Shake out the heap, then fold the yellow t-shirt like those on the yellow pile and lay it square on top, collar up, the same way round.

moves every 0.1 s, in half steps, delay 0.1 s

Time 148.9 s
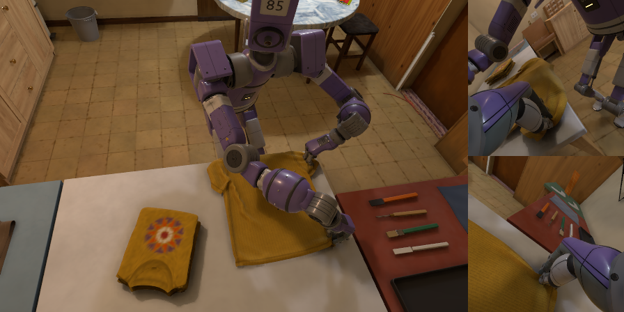C553 R596722340499600491599503513000t515539625i522552626m504551626r487547622e519682385 L592721419500600500598500519000t514461625i520449626m504450625r487453622e640699483

R492482499501500492500 L494470500
R490484498501500492500 L493470497
R486484497501500492500 L489470496
R485484499501498492500 L486470497
R486488497500498494500 L484474498
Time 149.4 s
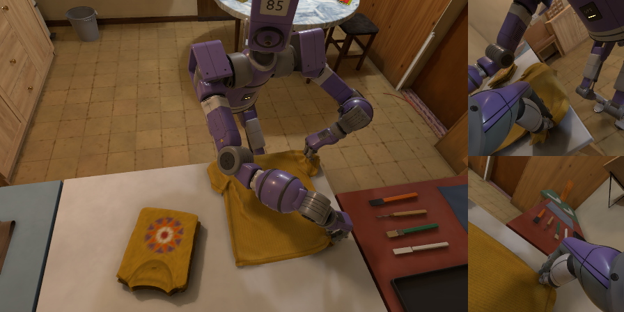C553 R594717339506599492599495514000t515539625i522552626m504551626r487547622e514684384 L589713418500600500598500518000t514461625i520449626m504450625r487453622e641698479

R488490498500500494500 L482476497
R488492498500500494500 L482480497
R488494498500500494500 L486484497
L493490497
hold
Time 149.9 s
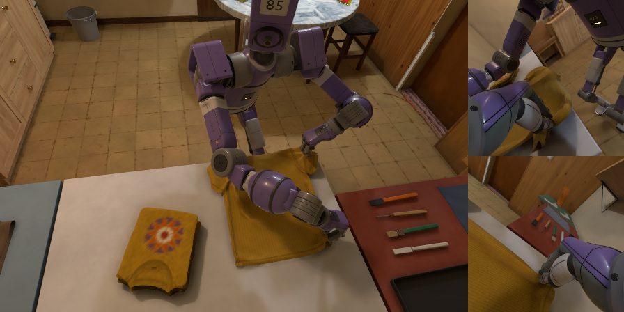C553 R590714339512599492598489514000t515539625i522552626m504551626r487547622e509686384 L585707417500600500598500518000t514461625i520449626m504450625r487453622e640697473

hold
L500500500
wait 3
R494496498501500498500 L492494499
R487492495500498494500 L484488496
R483492494501498492500 L481484495
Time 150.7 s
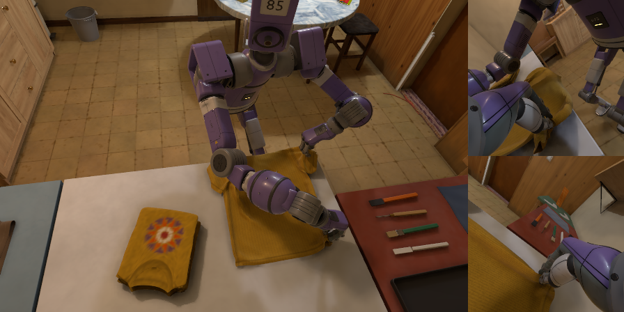C553 R590714338513599492598488514000t515539625i522552626m504551626r487547622e509687384 L583706417500600500598500518000t514461625i520449626m504450625r487453622e640696472

R481492493501500492500 L480484497
R482490496501500492500 L478484496
R481490495501500492500 L476484495
R481492493501498492500 L474488495
R479494492502498490500 L472488494
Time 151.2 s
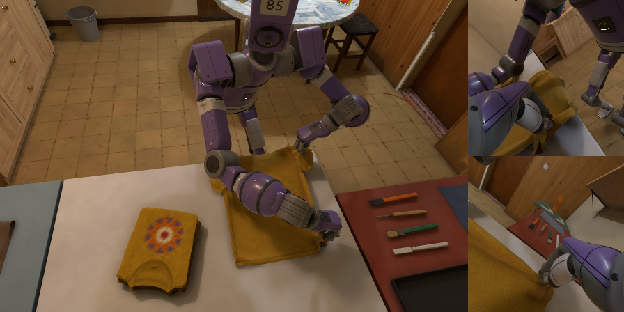C553 R585711337521598493597480515000t515539625i522552626m504551626r487547622e504689384 L577702416500600500598500518000t514461625i520449626m504450625r487453622e638696465

R479498492502500490500 L472490496
R481500495500500489500 L472492496
R481500495500498489500 L468494494
R481502495502498490500 L468496494
R483502494502498490500 L467502496499500497500
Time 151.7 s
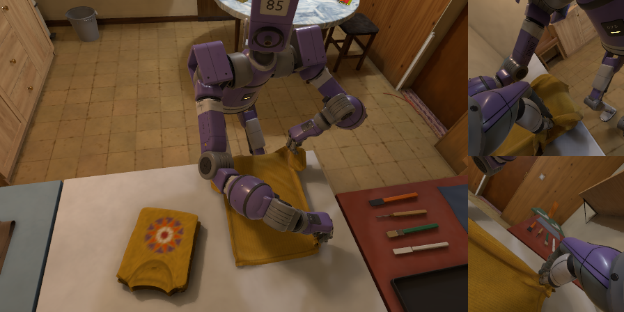C553 R580711335531595494594471516000t515539625i522552626m504551626r487547622e498692384 L569699414500600500598500518000t514461625i520449626m504450625r487453622e635696458

R482504496502498488500 L465506496500500496500
R481506495502500488500 L465508497501500496500
R483506494500500489500 L465510497501500496500
R484508496500498489500 L465512496500500496500
R486508497500498487500 L465514496500500496500
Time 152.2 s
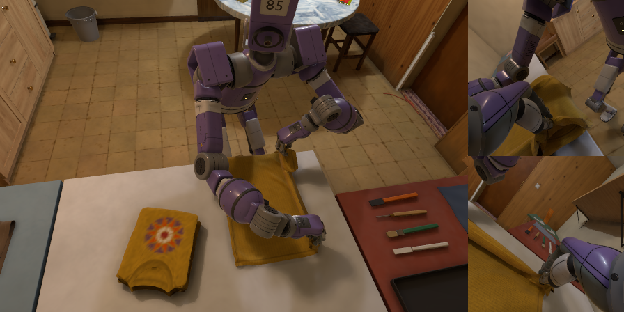C553 R576712334541591495590461517000t515540625i522552626m504551626r487547622e494696386 L560702414504600501598496518000t514461625i520449626m504450625r487453622e629696450

R486506497502498488500 L467514496501500496500
R486506497502498490500 L469514497501500496500
R487508495502498490500 L474516496500500496500
R488510498504500491500 L474516496500500496500
R490508498503500493500 L475516497501500496500
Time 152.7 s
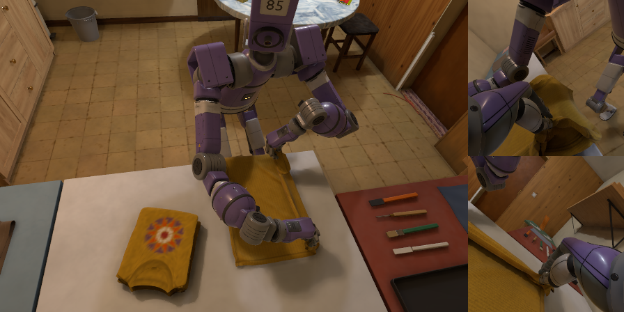C553 R572713333550587497585451518000t515540625i522552626m504551626r487547622e492698388 L552706412509600501598491518000t514461625i520449626m504450625r487453622e623698445

R492506499501498492500 L478518496501500496500
R493508497501498492500 L480518497500500496500
R493508497501500492500 L482518497500500496500
R494506500501500492500 L484516496501500496500
R494506500502498494500 L485514499501500498500
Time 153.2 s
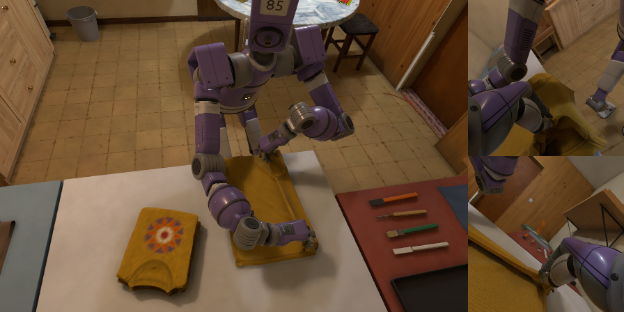C553 R570715333557582499581445518000t515540625i522552626m504551626r487547622e491700389 L546711412513599502598487518000t514461625i520449626m504450625r487453622e619699442

L492508499
hold
hold
hold
R496500499 L494502498
R490502498500502504500 L488504498501500498500
